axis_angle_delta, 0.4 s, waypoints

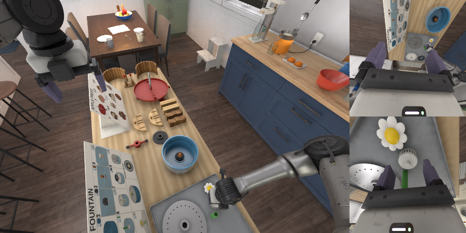R 282 -265 929, 0 0 -100, -39 -92 0, 66. L 588 78 1459, 0 0 -100, 0 -100 0, 94. Base. Camera 231 -29 1700, 59 -24 -77, -38 -92 0

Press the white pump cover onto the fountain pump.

right position: 0.0 0.0 -0.2
left position: 0.0 0.0 0.0
base: 0.0 0.0 0.0
